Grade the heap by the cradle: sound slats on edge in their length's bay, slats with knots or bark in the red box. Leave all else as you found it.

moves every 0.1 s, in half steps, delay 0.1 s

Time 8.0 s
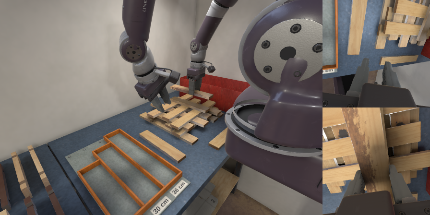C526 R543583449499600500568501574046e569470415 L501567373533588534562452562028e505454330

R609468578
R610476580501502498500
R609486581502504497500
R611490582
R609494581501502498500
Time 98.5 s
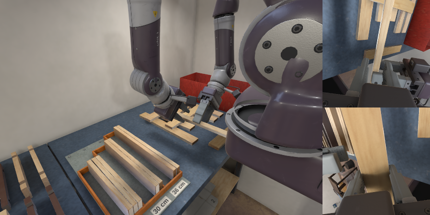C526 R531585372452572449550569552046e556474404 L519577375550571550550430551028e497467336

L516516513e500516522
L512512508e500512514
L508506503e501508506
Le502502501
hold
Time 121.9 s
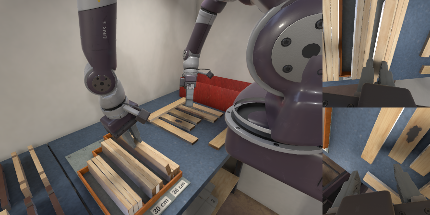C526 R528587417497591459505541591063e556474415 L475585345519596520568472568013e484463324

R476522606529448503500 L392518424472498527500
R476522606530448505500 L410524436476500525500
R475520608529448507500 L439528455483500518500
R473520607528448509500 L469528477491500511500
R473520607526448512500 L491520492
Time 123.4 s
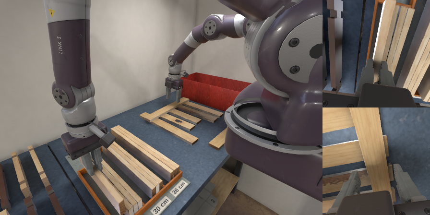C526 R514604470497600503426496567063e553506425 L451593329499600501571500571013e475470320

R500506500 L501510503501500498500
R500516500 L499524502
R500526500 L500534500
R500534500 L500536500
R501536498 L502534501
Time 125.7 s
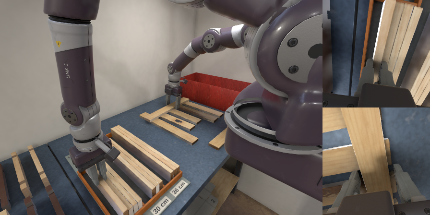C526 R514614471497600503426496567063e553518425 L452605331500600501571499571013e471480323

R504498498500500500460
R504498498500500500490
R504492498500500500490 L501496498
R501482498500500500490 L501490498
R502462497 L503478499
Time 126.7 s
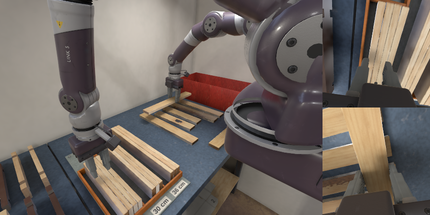C526 R516601467499600501432499573047e553501424 L455596333502600503570496571028e475472322

R541482408477548487500 L585466560517500482500
R543484406474550488500 L591468565520502480500
R544484404473550490500 L596468565520502480500
R542482403472550491500e506480499 L596468565520500480500e532482524
R539482404473550494500 L596466565520500480500e531484525
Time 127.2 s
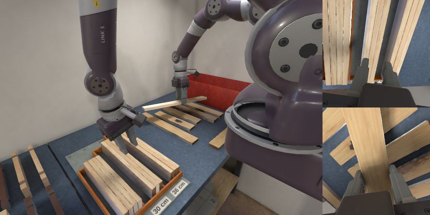C526 R525596444506598481467520592046e553488421 L475587348516597517569476569028e485464327

R536480404473550497500 L593466566521500478500
R536480404472550499500 L594468564521500478500
R536482404470550502500 L594468564521500478500
R535482406471550505500 L594466564520500480500
R534480408472550506500 L594464564520500480500
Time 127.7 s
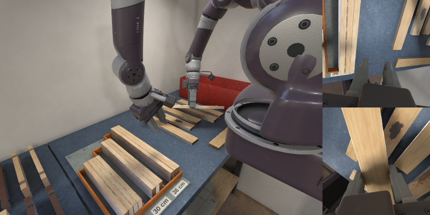C526 R535592420495591458510542590046e559478419 L499579364532589533562453563028e494461333

R533480409473550509500 L595466562521500478500
R533480409473550511500 L593466563521500478500
R531480413475548512500 L586476559519500482500
R528482418480546513500 L576492555516502487500
R523484432482538512500 L562512548511500490500
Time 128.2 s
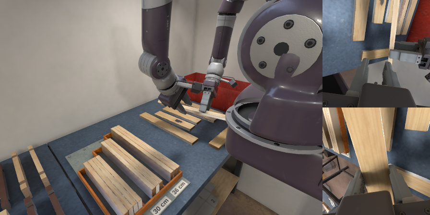C526 R543587397467578448541562567046e569473418 L522571381546575547553434554028e505460340

R517488452489528510500 L549530542506500494500
R510494473494516506500 L537538531502500497500
L528538526
R501498496 L521530519
L514518512
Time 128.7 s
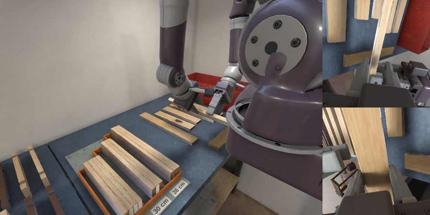C526 R546585387450571450550570551046e574475418 L534578391550571550550430550028e511469349

Re487504527 L509510504
hold
L501500498
hold
hold
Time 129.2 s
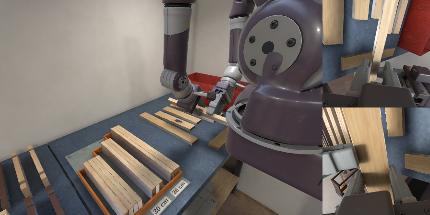C526 R546585386450571450550570551046e574474418 L537581393550571550550429550028e513472351

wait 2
R499498497
hold
R499498497
R499498497499500502500
hold
L501498498500500500472
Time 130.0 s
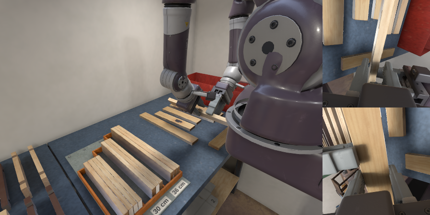C526 R546585386450571450549571550046e574475418 L536581393550571550550429550028e513472352

hold
hold
L501498496
hold
hold
hold
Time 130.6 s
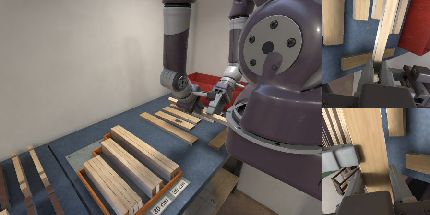C526 R546585386450570449549571550046e574475418 L536581393549571550550430550014e513472351

hold
R499500497501502498511
hold
hold
hold
R506494502
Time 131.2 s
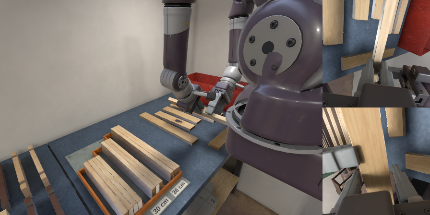C526 R546585386450571450550571550057e574475418 L536581393550571550550430550014e513472351

R512484508
R518472517 L498496496
R525464521 L493494493
R515474522504500498500 L475492484497500505500
R490494519507500493500 L448494473490500512500
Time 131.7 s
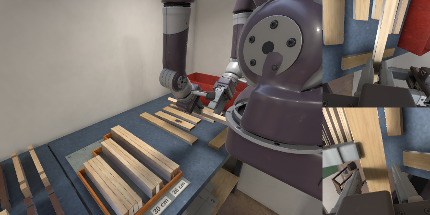C526 R549580390450571450550570550057e579470418 L536580393550571550550430550013e512471351

R455520525517498482500 L418498465481500518500
R424542536528500473500 L392508458475500524500
R402552543535500465500 L376516452471500529500
R396556546539502463500 L371518452469500532500
R404550545536502466500 L383514457471498529500
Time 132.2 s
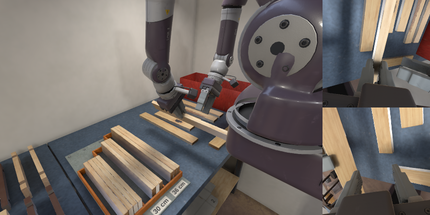C526 R537587399465586463561550561057e565468411 L514582384537586537561448560013e504466346

R423540538530502472500 L403512465476498525500
R436534532527502477500 L422510470480500523500
R440532530526500479500 L426508471481500521500
R438542529523500479500 L410512465477498523500
R441552531523502479500 L395516460474498526500
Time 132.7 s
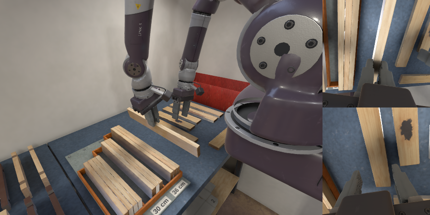C526 R517598408489599488570516570057e544476402 L489585375517597518569475568013e496464345

R461548522519502486500 L403524465476500525500
R482532512 L428528474482500520500
R498516503504500498500 L464526486490500512500
L490520493496500507500
L501510498
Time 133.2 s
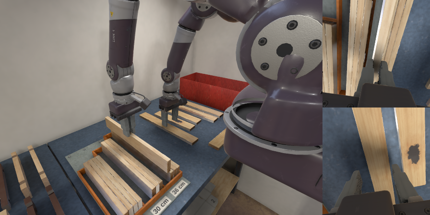C526 R507608413500600500571500570057e536488399 L468591368501600501571499571013e490470346

hold
hold
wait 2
L503498499
R504498501
hold
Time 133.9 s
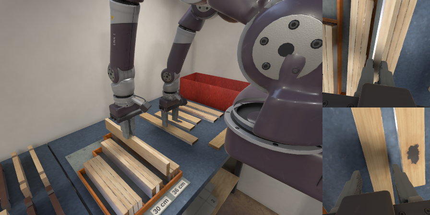C526 R507608413500600500571500570057e536488399 L468593368500600501571500571013e489472347

R504498501 L503496499
hold
hold
R503500499 L502506501501500498500
R503506502 L499518502504498498500
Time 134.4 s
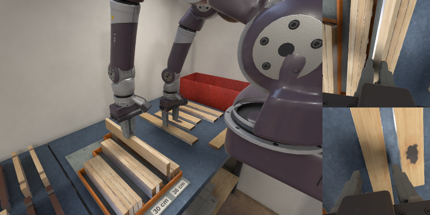C526 R508608413500600500571500570057e536488399 L468593368500600501571500571013e489472347

R502514504 L499532502504498498500
R502524504 L503542499501500498500
R502532501 L503540499
R503536499 L504530501
R503530499 L506518502
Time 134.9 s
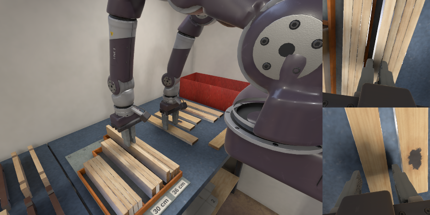C526 R508614414501600500571499570057e535492400 L468602369501600502570497571013e486479348

R503522499 L508508503
L507504504
L505502503
hold
hold
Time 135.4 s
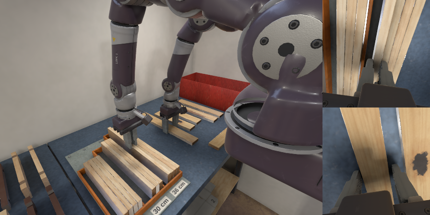C526 R508618414500600500571500570057e534497400 L469605369501600502570497571013e486482350

hold
R503498499500498500460 L503498499500500500515
R503498499500498500460
R503500499500500500460
R501500498500500500490
R501494498500500500490 L501494498
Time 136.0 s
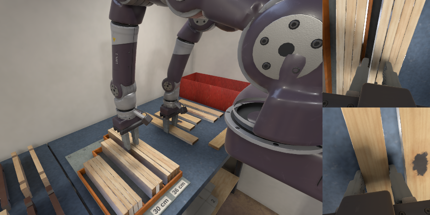C526 R508618414500600500570500571046e534497400 L469605369501600502570497571028e486482350

R501482498500500500490 L501486498
R502462497499500502500 L506468499503500499500
R504442493498500503500 L513450499505500496500
R514430478492500509500 L532438499509500489500
R525432454485500516500 L557436497518500480500
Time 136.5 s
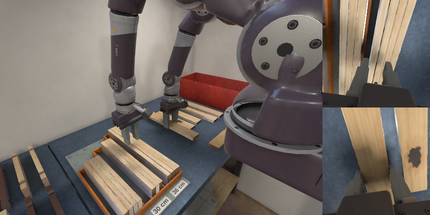C526 R508610413499600499570502571046e536491400 L471598370503600505570494571028e487477348

R534442441480500520500 L572440499524500475500
R535458439477500521500 L572450499525502476500
R534470441476500522500 L567458501524502478500
R536472438475500524500e549484499 L567460501524500475500e504488483
R543464423470500528500e533492500 L584450500528500468500e503478471
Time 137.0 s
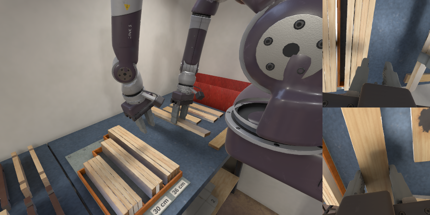C526 R516598398481596481568527568046e544476400 L487584369522595524567467567028e492465340

R553456405464500536500 L601440499536500464500
R555452402462500540500 L606442503537502465500
R555454405464500536500 L600456508534502467500
R541464426472498527500 L583488519523500477500
R526476453480498520500 L564518530514500485500
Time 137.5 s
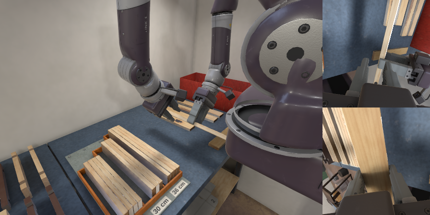C526 R529587375455577455554564555046e555473401 L511572370546575548553434553028e494460333

R514488475 L546536532
R507496490495500504500 L536538529
L526530519
R502498497 L517518511
L509508504
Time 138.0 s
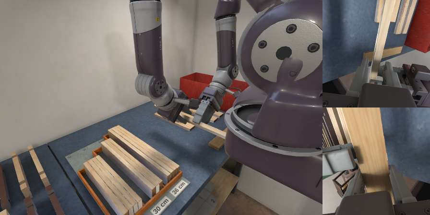C526 R531585371450571450550571550046e557475403 L521580377549571550550430550028e496469342

hold
hold
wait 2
L501498498500500500472
hold
hold
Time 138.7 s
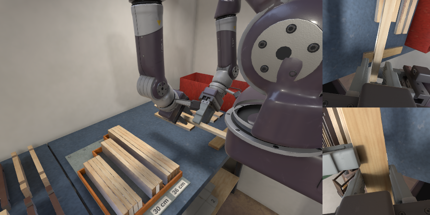C526 R531585371450571450550571550046e557475403 L521581378549571550550430550025e496471343

hold
hold
hold
R501498498500500500514
hold
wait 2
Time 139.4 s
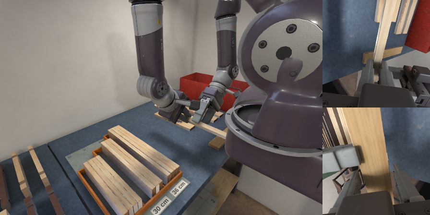C526 R531585371450571450550571550060e557475403 L521581378549571550550430550013e496471343

R506494502
R513484509
R520474518 L499496497
R525466524 L496494495
R521472530502500497500 L479494489495500504500
R505494539508500491500 L452496483487500513500
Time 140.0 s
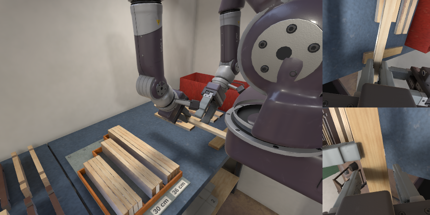C526 R534580375450571450550571550060e562470405 L521581377549571550550430550013e496470343

R487520556517498482500 L422500477479500522500
R473542585528498473500 L395510474470500531500
R465552608534498467500 L379520473464500536500
R462556621539498463500 L372522473460498539500
R464554617537498465500 L378520475462498540500
